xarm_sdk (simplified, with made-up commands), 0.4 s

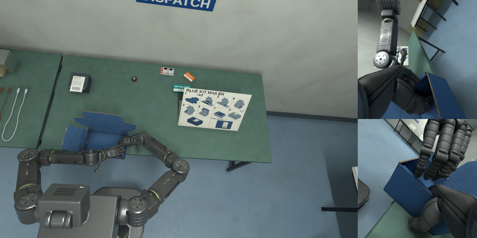R 439 -75 814, 0 10 -100, 1 100 10, 28, tips 11 19 104, 18 59 105, 4 59 105, -11 59 102, -23 60 92. L 381 -43 888, 38 -2 -93, -20 97 -10, 49, tips 13 -9 105, 18 -70 105, 3 -70 105, -10 -71 102, -23 -72 91. Base. Camera 96 -260 2227, 36 -10 -93, 3 -99 12
right.set_servo_cartesian([438.8, -75.1, 813.7, 174.5, 0.2, 179.7])
right.set_gripper_position(293)
right.move_thumb(11.1, 18.9, 103.7)
right.move_index(17.9, 59.2, 104.8)
right.move_middle(3.8, 59.4, 104.9)
right.move_ring(-10.8, 58.7, 101.9)
right.move_little(-22.8, 59.8, 91.7)
left.set_servo_cartesian([381.3, -42.7, 887.7, -173.6, 21.2, -166.1])
left.set_gripper_position(519)
left.move_thumb(12.7, -8.5, 104.5)
left.move_index(17.6, -70.2, 105.1)
left.move_middle(3.1, -70.4, 104.9)
left.move_ring(-10.1, -70.9, 101.8)
left.move_little(-23.3, -72.3, 91.4)
base.move(0.0, 0.0, 0.0)

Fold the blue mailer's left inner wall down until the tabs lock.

right.set_servo_cartesian([439.2, -77.5, 806.8, 174.3, -0.1, 179.7])
right.set_gripper_position(205)
right.move_thumb(12.7, 24.6, 104.2)
right.move_index(17.9, 56.2, 105.8)
right.move_middle(3.8, 55.1, 104.7)
right.move_ring(-10.8, 56.5, 101.9)
right.move_little(-23.0, 58.5, 91.7)
left.set_servo_cartesian([386.8, -40.1, 888.5, -176.2, 21.2, -166.3])
left.set_gripper_position(514)
left.move_thumb(12.8, -8.3, 104.5)
left.move_index(19.5, -68.8, 106.2)
left.move_middle(3.1, -70.3, 104.9)
left.move_ring(-10.2, -71.2, 101.8)
left.move_little(-23.3, -72.9, 91.4)
